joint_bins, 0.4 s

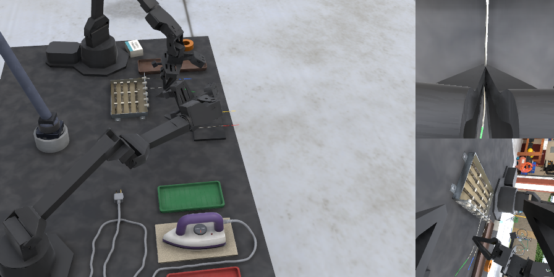R joints 43 63 28 67 99 -8, 346 45 124, -74 55 -39, -34 19 92, 66. L joints 32 11 116 8 61 36, 326 273 33, -16 -3 -99, -13 99 -1, 0. Camera 511 -1285 1122, -2 76 -64, 100 4 2

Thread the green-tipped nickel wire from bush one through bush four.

128 128 128 128 128 128 255 128 128 128 128 128 128 85
